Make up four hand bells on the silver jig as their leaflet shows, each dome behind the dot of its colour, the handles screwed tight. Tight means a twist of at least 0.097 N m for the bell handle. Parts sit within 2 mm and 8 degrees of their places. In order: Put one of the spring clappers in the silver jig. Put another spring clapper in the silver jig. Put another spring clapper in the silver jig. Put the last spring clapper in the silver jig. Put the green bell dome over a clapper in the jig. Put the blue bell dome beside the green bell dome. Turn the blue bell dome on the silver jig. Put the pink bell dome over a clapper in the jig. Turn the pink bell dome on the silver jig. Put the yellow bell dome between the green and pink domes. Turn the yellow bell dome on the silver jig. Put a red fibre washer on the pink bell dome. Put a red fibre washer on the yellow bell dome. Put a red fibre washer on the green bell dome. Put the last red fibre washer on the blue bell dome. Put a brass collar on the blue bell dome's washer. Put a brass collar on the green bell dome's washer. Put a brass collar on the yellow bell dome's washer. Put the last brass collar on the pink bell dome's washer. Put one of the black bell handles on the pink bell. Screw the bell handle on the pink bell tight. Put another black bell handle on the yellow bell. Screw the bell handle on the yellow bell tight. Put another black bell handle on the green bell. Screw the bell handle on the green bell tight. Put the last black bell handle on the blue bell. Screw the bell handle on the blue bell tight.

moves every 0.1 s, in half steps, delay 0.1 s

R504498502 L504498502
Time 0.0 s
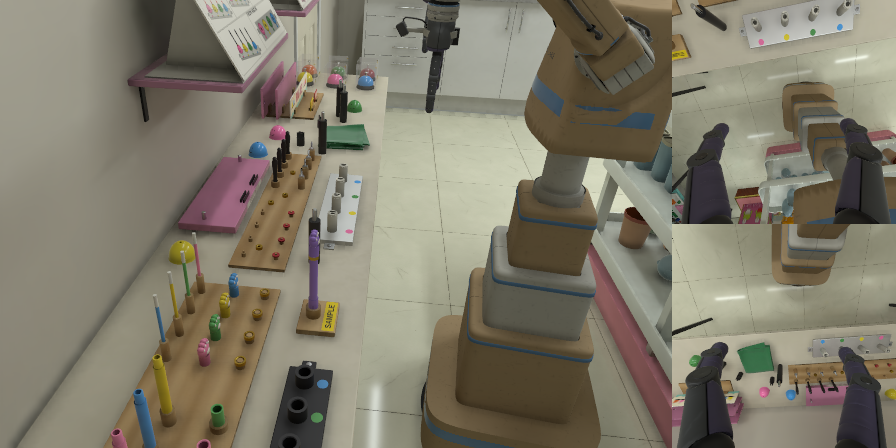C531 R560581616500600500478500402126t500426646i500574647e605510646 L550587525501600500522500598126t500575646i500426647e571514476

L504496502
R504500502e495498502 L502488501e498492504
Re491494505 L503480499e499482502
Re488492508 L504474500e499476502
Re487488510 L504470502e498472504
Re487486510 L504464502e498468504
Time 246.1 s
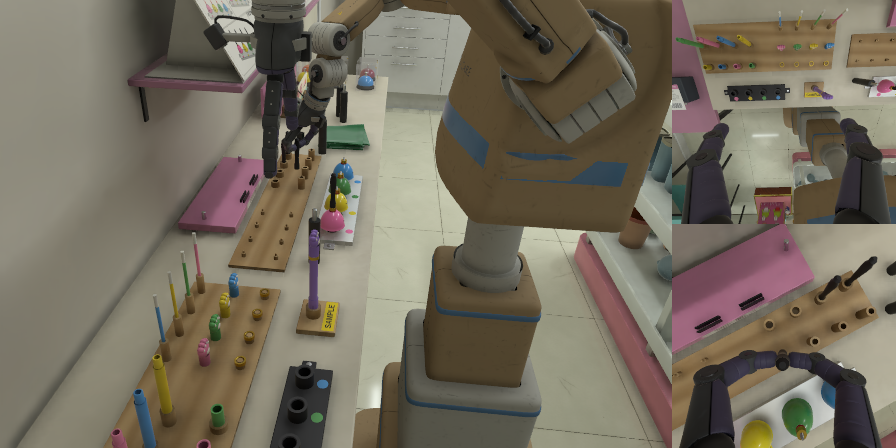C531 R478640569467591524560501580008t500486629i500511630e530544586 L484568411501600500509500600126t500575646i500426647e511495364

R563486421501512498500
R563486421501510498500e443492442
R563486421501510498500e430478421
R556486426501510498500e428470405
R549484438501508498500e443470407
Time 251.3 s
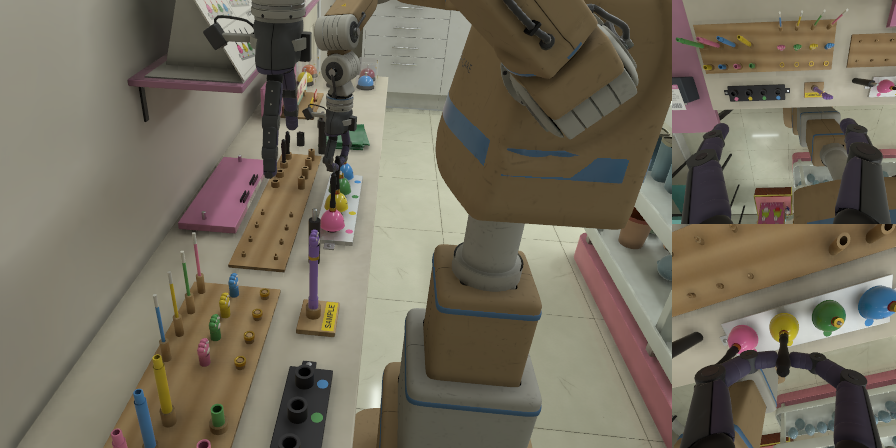C531 R503638539500600499550501587008t500487629i500511630e523539579 L484568411501600500509500600126t500575646i500426647e510494364

R503496499500610500500
R503498497500608500500e497508497
R503498499500610500500
R501496498500610500500
R503496499500608500500
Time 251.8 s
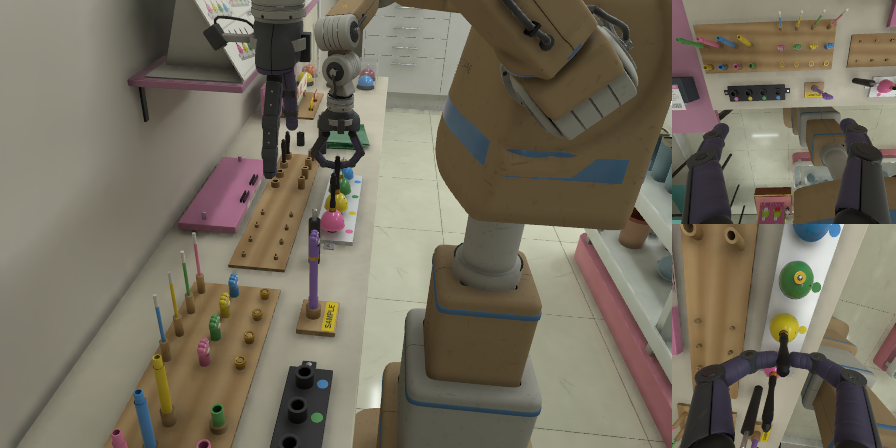C531 R503638539499600499600501500008t500487629i500511630e524541580 L484568411501600500509500600126t500575646i500426647e510495364

R503496499500610500500e497504497
R503498497501610498500
R502498496501608498500
R501498498500610500500
R503496499500610500500
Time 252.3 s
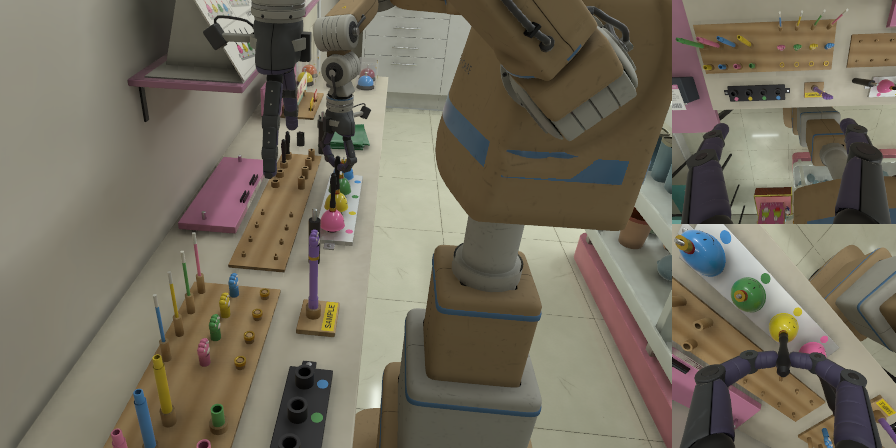C531 R503638538500600500559500419008t500487629i500511630e524544580 L484568411501600500509500600126t500575646i500426647e510495364

R503496499500610500500e500504500
R501498498500610500500
R501498498500612500500e498496499
R502496501500612500500e495490496
R502496501500608500500
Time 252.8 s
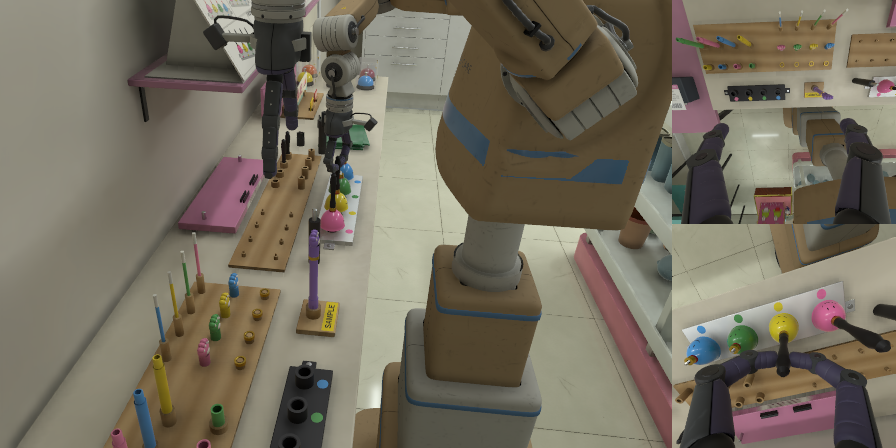C531 R503638539500600500450500414008t500487629i500511630e524545581 L484568411501600500509500600126t500575646i500426647e510495364

R503496499500608500500
R503496499500612500500
R503498499500602500500e500504500
R503498499500564500500
R501496498502522501500
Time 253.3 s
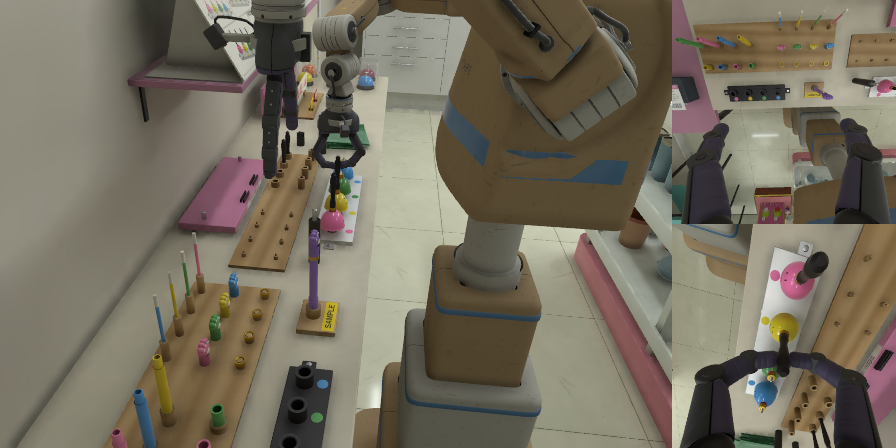C531 R503638539500600500400500493008t500487629i500511630e525546581 L484568411501600500509500600126t500575646i500426647e511495364

hold
hold
R503496499498498499500t500506497i500490495
R504494500497496501500t500502499i500496499
Rt500499500i500501500
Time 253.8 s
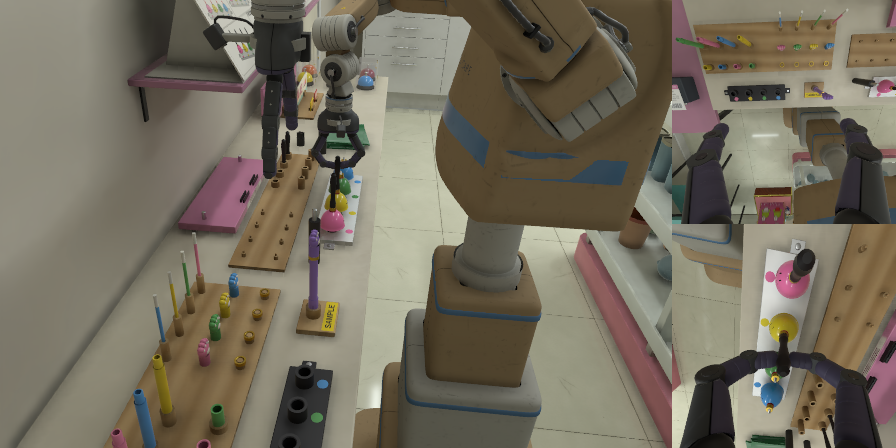C531 R503638539501600500400501496009t500487629i500512630e524546581 L483568411501600500509500600126t500575646i500426647e511495364

R503496499500492500500t500497500i500503500
R503496499500454500500t500496499i500504499
R503496499500412500500
R503498499500396500500t500499500i500503500
R501498498502392501500e491488492
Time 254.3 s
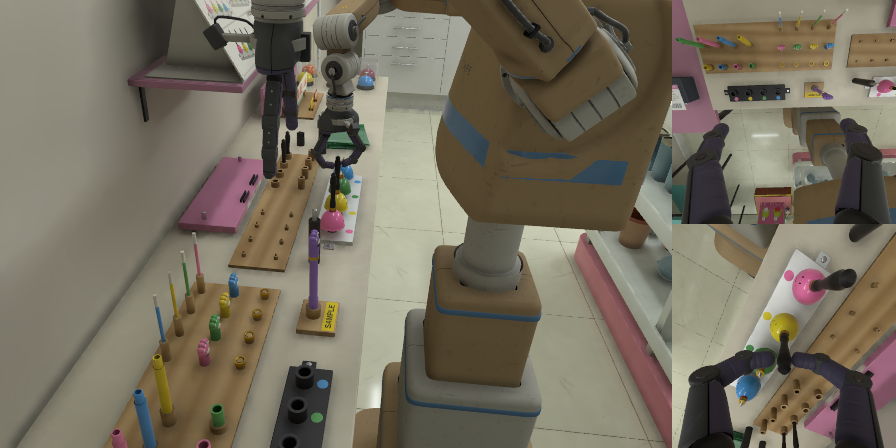C531 R503638539500600499412500453017t500482629i500516630e525545581 L484568411501600500509500600126t500575646i500426647e511495364

R501496498502392501500t500500501
R503496499500392500500
R503498499500392500500
R503498499500390500500
R503498499500392500500e492488492
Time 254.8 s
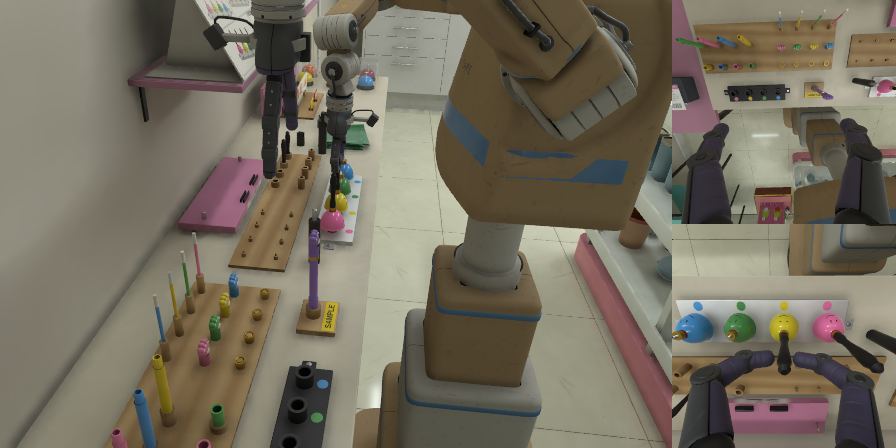C531 R503638539500600500485500401019t500482630i500517630e524543581 L484568411501600500509500600126t500575646i500426647e510495364

R501496498500390500500
R501496498500390500500
R503498499500392500500
R504498500500390500500e494490493
R503496499500390500500
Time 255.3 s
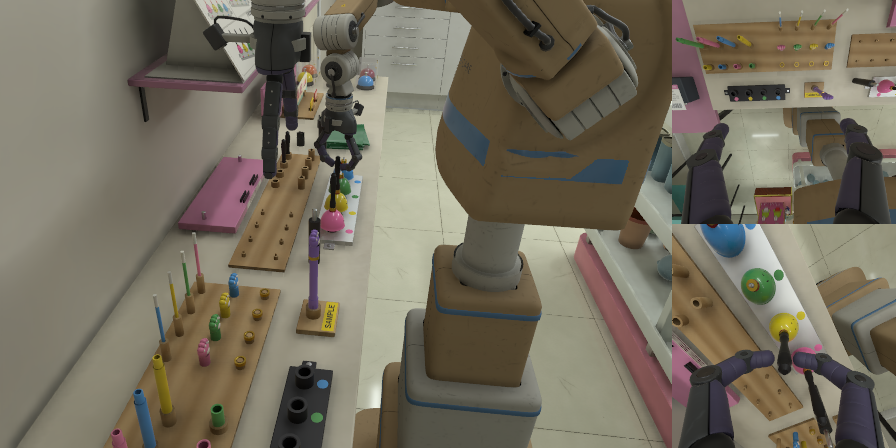C531 R503638539501600500584499446019t500482630i500517630e523541580 L483568411501600500509500600126t500575646i500426647e510495364

R503496499500390500500
R503498499500392500500
R503498499499392502500e494486493
R501496498499392502500
R503496499500392500500
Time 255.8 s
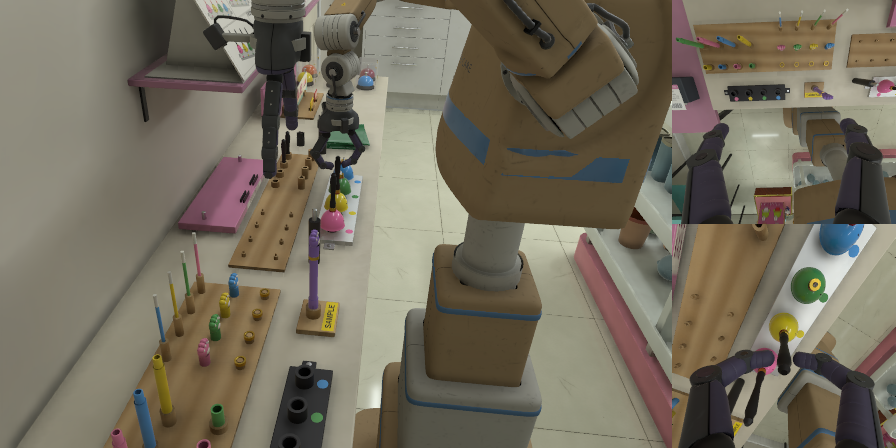C531 R503638539500600500589500545019t500482630i500517630e522538579 L483568411501600500509500600126t500575646i500426647e510494364

R503498499500392500500
R503498499499392502500
R503498499499388502500e503506503
R502496501500388500500
R502496501500392500500
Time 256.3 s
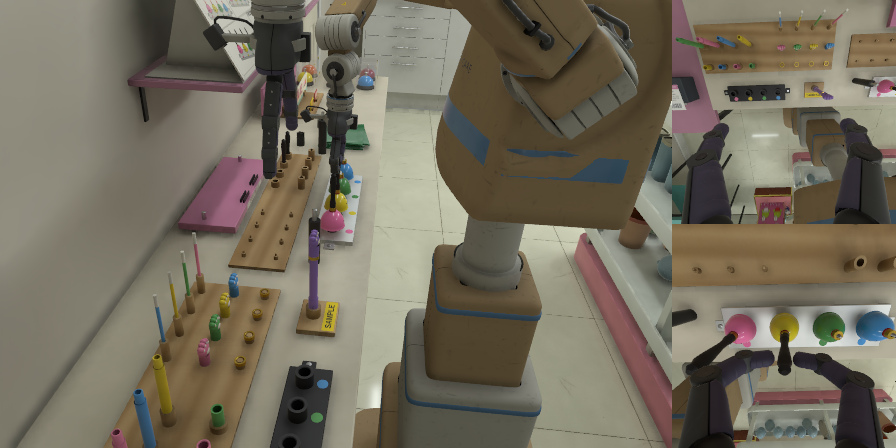C531 R503638539500600500506500600019t500482630i500517630e522537578 L484568411501600500509500600126t500575646i500426647e510495364

R501496498500394500500
R503498499502400501500t500505500i500495500
R502498501500438500500
R502500501500480500500t500505500i500495500
Rt500499500i500499500
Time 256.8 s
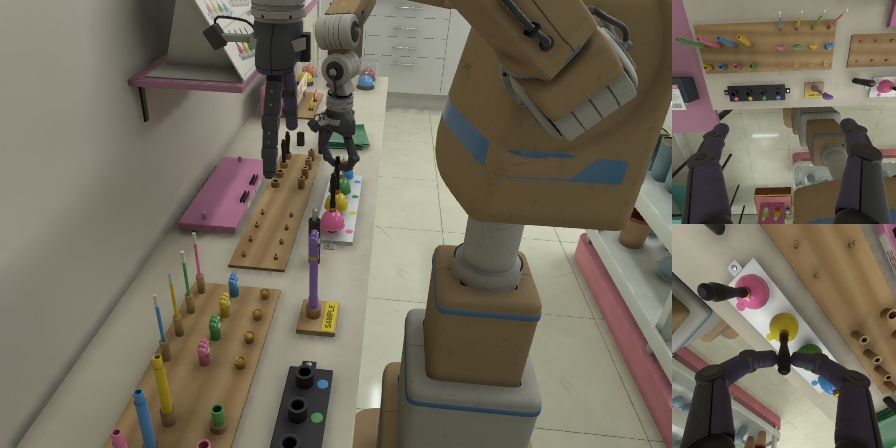C531 R503638539500600500433500574012t500486630i500514631e521535578 L483568411501600500509500600126t500575646i500426647e510495364

R503498499500508500500t500501498i500495497
R503498499500546500500t500505496i500490494
R503498499500588500500t500508495i500487492
R503498499500606500500i500489494e500506500
R503498499500608500500t500509496i500488494
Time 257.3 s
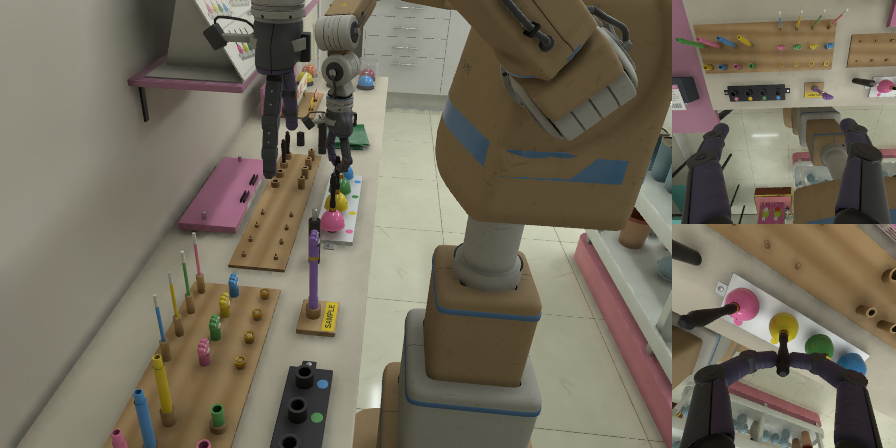C531 R503638539500600500473500596009t500486629i500511629e522537578 L483568411501600500509500600126t500575646i500426647e510495364

R501496498501608503500
R503496499502610501500
R503496499500610500500
R503498499500610500500e499506502
R503498497500610500500
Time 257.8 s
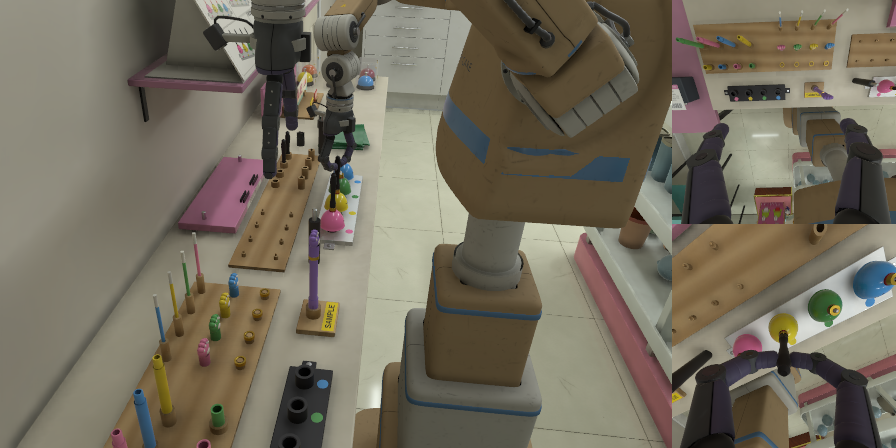C531 R503638539500600500569500573008t500487629i500512630e523540579 L483568411501600500509500600126t500575646i500426647e510494364

R503496497500610500500
R503496499500610500500
R503498499500608500500e500506500
R503498499500612500500
R501498498500610500500
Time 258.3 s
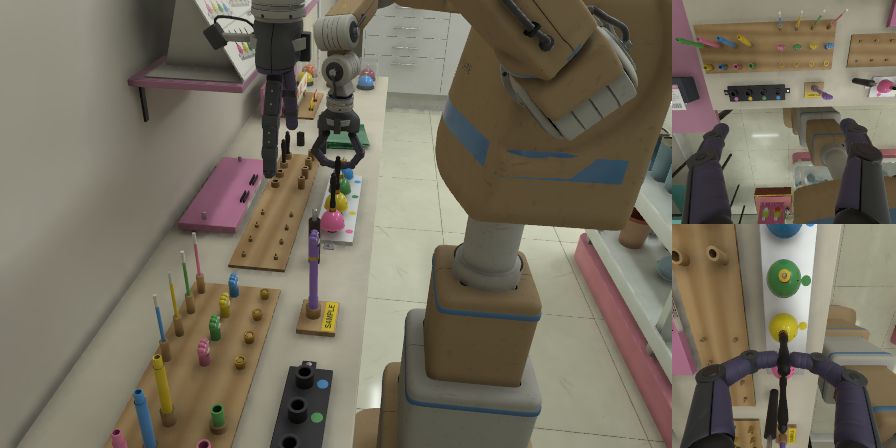C531 R503638539500600500599500487008t500487629i500512630e523542580 L484568411501600500509500600126t500575646i500426647e510495364

R501496498500608500500
R503496499500610500500e499508497
R503498499500608500500
R501498498500610500500
R503496499500610500500e500504500
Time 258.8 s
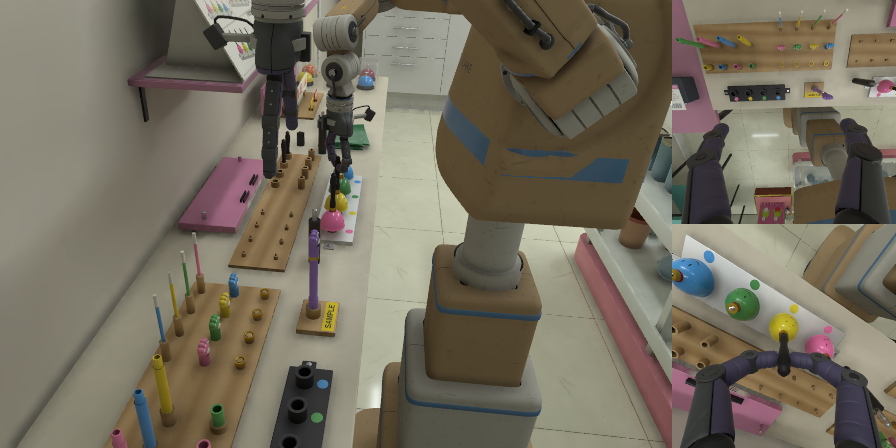C531 R503638539500600500538500407008t500487629i500512630e524544581 L483568411501600500509500600126t500575646i500426647e510494364

R503496499500608500500
R501496498500608500500
R501496498500608500500e495494496
R502498501500608500500
R503498499500612500500e501498503
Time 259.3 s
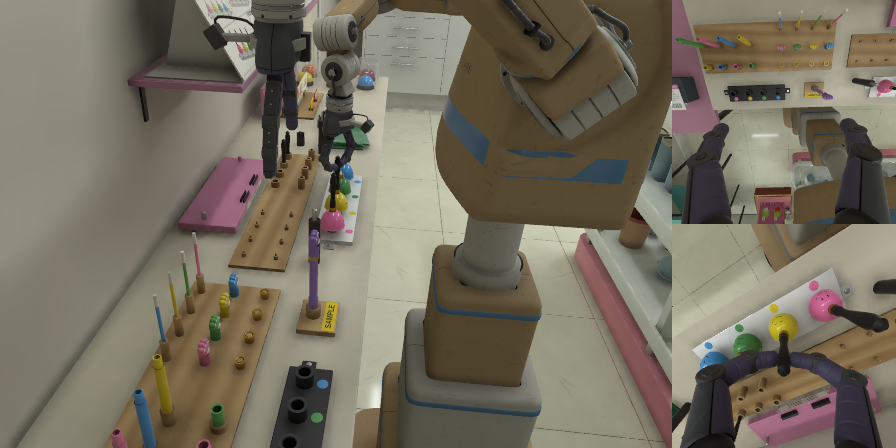C531 R503638539500600500432500427008t500487629i500512630e524545581 L484568411501600500509500600126t500575646i500426647e510495364

R503496499500612500500
R503496499500602500500
R503498499500562500500
R503498499500522500500
hold
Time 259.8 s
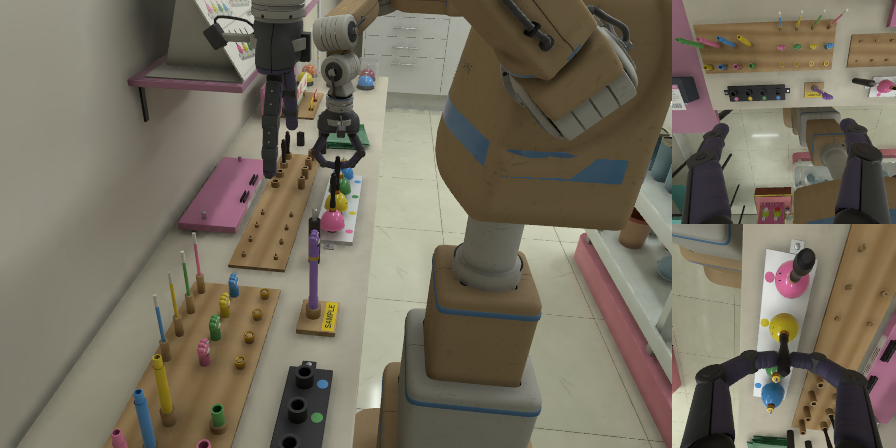C531 R503638539500600500400500499008t500487629i500512630e525546581 L484568411501600500509500600126t500575646i500426647e510495364

hold
R503494499t500504498i500493497
Rt500499500i500499500
R503494499502502501500t500498500i500502500
R503496499502494501500t500496500i500504500
R501498498500454500500
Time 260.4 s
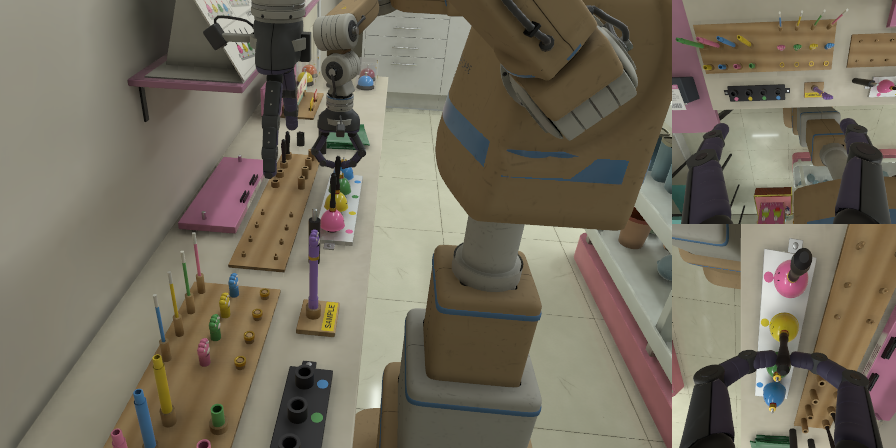C531 R503638539500600500400500500013t500485630i500514631e525546581 L484568411501600500509500600126t500575646i500426647e510495364

R501498498500412500500e496490498
R503496499500394500500i500502500
R503496499500392500500
R503498499500392500500
R503498499500390500500e495490496
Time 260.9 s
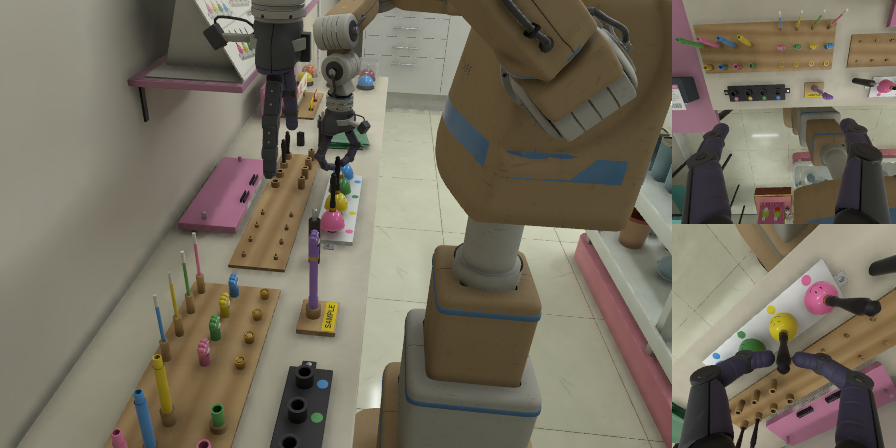C531 R503638539500600500434500424018t500482630i500517630e524544581 L484568411501600500509500600126t500575646i500426647e511495364

R503498499500390500500
R501496498500392500500
R503496499500390500500e492490492
R503498499500392500500
R503498499500390500500
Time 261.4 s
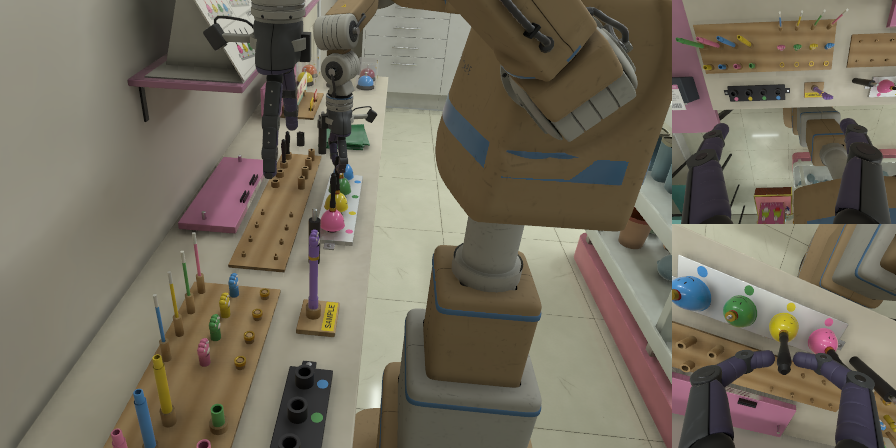C531 R503638539500600500532500405019t500482630i500517630e524542580 L484568411501600500509500600126t500575646i500426647e511495364

R503496499500390500500
R503496499500390500500e492486494
R503498499500392500500
R503498499502392501500
R501496498499392502500
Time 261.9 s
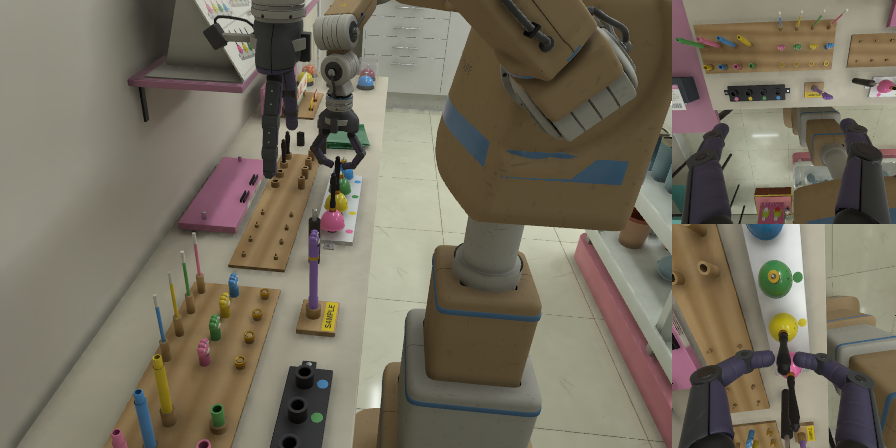C531 R503638539501600500598499480019t500482630i500517630e522539579 L484568411501600500509500600126t500575646i500426647e511495364

R501496498499390502500
R502498501500390500500e495488496
R502498501500390500500
R503496499500392500500
R503496499500392500500
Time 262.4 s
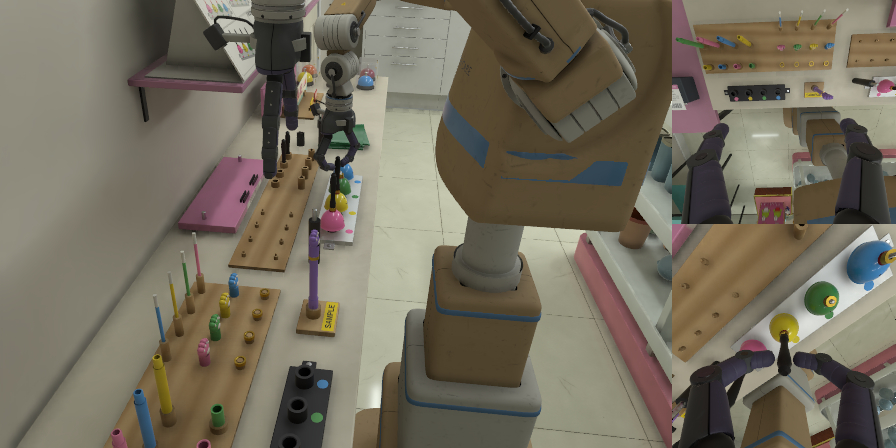C531 R503638539500600500566500575019t500482630i500517630e522537578 L484568411501600500509500600126t500575646i500426647e511495364

R503498499500392500500e498502499
R503498499499390502500
R503498499499392502500
R503498499500390500500
R503496499500400500500t500506500i500495500
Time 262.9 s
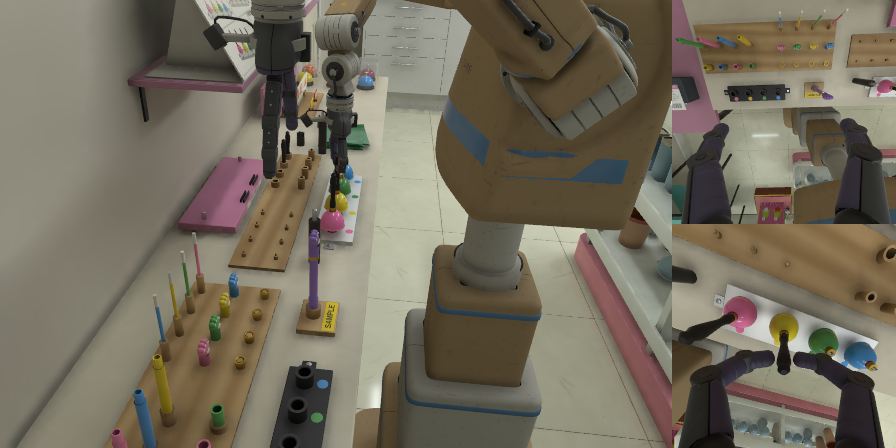C531 R503638539500600500469500595019t500482630i500517630e522536578 L484568411501600500509500600126t500575646i500426647e510495364

R500498500500438500500
Ri500495500
Rt500499500i500499500
R503498499500508500500t500501498i500494497
R503500499500546500500t500505496i500489494
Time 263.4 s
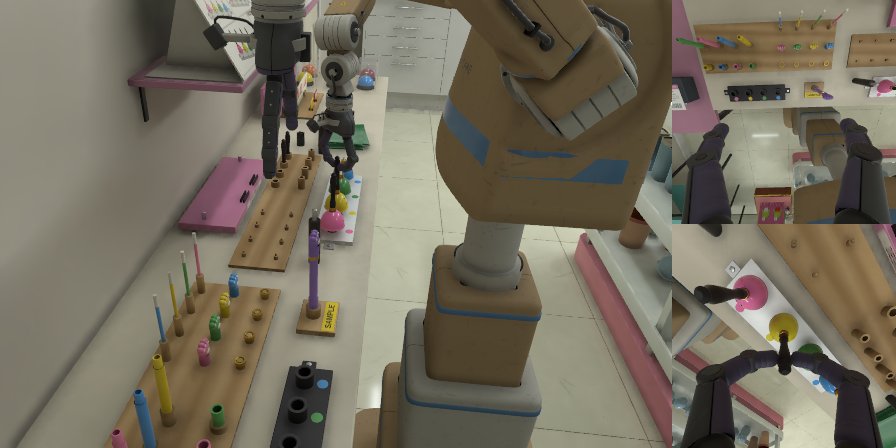C531 R503638539500600500436500577012t500486630i500514631e521535578 L484568411501600500509500600126t500575646i500426647e510495364

R502500501500588500500t500508495i500487492e500504500
R502498501502606501500
R503496499502610501500t500509496i500488494
R503496497500612500500
R503496497499608502500t500508496
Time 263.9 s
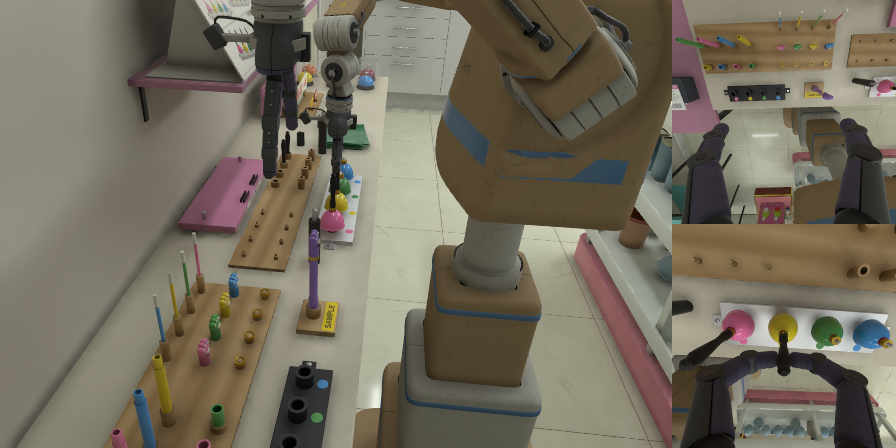C531 R503638539500600500518500598008t500487629i500512630e522537578 L483568411501600500509500600126t500575646i500426647e510495364

R503498499500608500500
R504498500500610500500e498508499
R503498499500610500500
R503498499500610500500
R503498499500610500500
